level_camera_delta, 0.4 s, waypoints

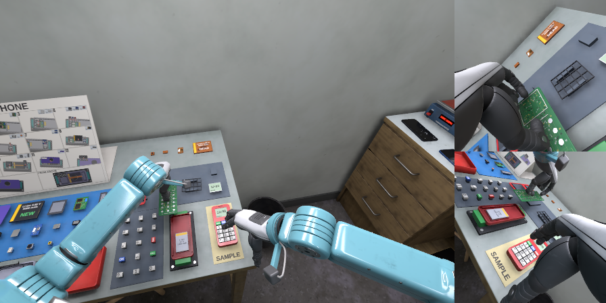R 35 547 228, -17 98 -7, -63 -6 77, 96, tips 15 -12 123, 21 106 124, 4 106 125. L -187 576 412, -1 100 0, 19 1 -98, 26, tips 16 -19 107, 16 -75 107, 6 -45 63. Base. Camera 1455, 0 71 71, 100 0 0

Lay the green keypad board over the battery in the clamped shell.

L537507423500500501485t500495499i500505499m500500499 B500500500
